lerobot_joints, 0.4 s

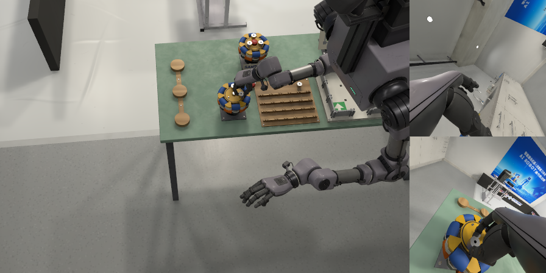R joints -32 3 123 -20 -61 39, 293 -332 951, 1 0 -100, 85 -53 0, 7, tips 16 31 124, 22 62 125, 5 45 63, -12 43 56, -28 40 51. L joints -18 8 125 158 25 -167, 484 217 1095, 72 25 -65, -69 13 -71, 96, tips 15 12 123, 26 -105 124, 5 -106 125, -16 -106 122, -40 -102 103. Torso joints 632. Base. Camera 877 718 2556, -19 -48 -86, -94 35 1
{"right_j1.pos": -31.7, "right_j2.pos": 2.7, "right_j3.pos": 122.9, "right_j4.pos": -20.0, "right_j5.pos": -60.6, "right_j6.pos": 39.2, "right_grip.pos": 7, "right_thumb_x.pos": 15.8, "right_thumb_y.pos": 31.4, "right_thumb_z.pos": 124.3, "right_index_x.pos": 21.8, "right_index_y.pos": 62.1, "right_index_z.pos": 125.0, "right_middle_x.pos": 5.0, "right_middle_y.pos": 44.6, "right_middle_z.pos": 62.7, "right_ring_x.pos": -11.8, "right_ring_y.pos": 43.2, "right_ring_z.pos": 56.0, "right_little_x.pos": -27.8, "right_little_y.pos": 40.4, "right_little_z.pos": 50.9, "left_j1.pos": -18.1, "left_j2.pos": 8.0, "left_j3.pos": 125.2, "left_j4.pos": 158.4, "left_j5.pos": 24.9, "left_j6.pos": -167.1, "left_grip.pos": 100, "left_thumb_x.pos": 15.0, "left_thumb_y.pos": 12.0, "left_thumb_z.pos": 123.1, "left_index_x.pos": 25.9, "left_index_y.pos": -105.4, "left_index_z.pos": 124.4, "left_middle_x.pos": 5.0, "left_middle_y.pos": -106.2, "left_middle_z.pos": 125.3, "left_ring_x.pos": -16.1, "left_ring_y.pos": -106.3, "left_ring_z.pos": 121.7, "left_little_x.pos": -39.7, "left_little_y.pos": -102.0, "left_little_z.pos": 103.2, "t1.pos": 631.8, "forward.pos": 0.0, "left.pos": 0.0, "turn_left.pos": 0.0}

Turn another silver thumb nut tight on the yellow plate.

{"right_j1.pos": -29.1, "right_j2.pos": -2.1, "right_j3.pos": 120.9, "right_j4.pos": -28.6, "right_j5.pos": -65.5, "right_j6.pos": 48.4, "right_grip.pos": 0, "right_thumb_x.pos": 23.3, "right_thumb_y.pos": 65.9, "right_thumb_z.pos": 108.1, "right_index_x.pos": 19.8, "right_index_y.pos": 30.1, "right_index_z.pos": 108.1, "right_middle_x.pos": 5.0, "right_middle_y.pos": 44.1, "right_middle_z.pos": 63.4, "right_ring_x.pos": -11.7, "right_ring_y.pos": 42.8, "right_ring_z.pos": 56.0, "right_little_x.pos": -27.6, "right_little_y.pos": 40.5, "right_little_z.pos": 50.9, "left_j1.pos": -18.1, "left_j2.pos": 8.0, "left_j3.pos": 125.1, "left_j4.pos": 158.5, "left_j5.pos": 24.9, "left_j6.pos": -167.1, "left_grip.pos": 100, "left_thumb_x.pos": 15.0, "left_thumb_y.pos": 12.0, "left_thumb_z.pos": 123.1, "left_index_x.pos": 25.9, "left_index_y.pos": -105.4, "left_index_z.pos": 124.4, "left_middle_x.pos": 5.0, "left_middle_y.pos": -106.2, "left_middle_z.pos": 125.3, "left_ring_x.pos": -16.1, "left_ring_y.pos": -106.3, "left_ring_z.pos": 121.7, "left_little_x.pos": -39.7, "left_little_y.pos": -102.0, "left_little_z.pos": 103.2, "t1.pos": 631.9, "forward.pos": 0.0, "left.pos": 0.0, "turn_left.pos": 0.0}
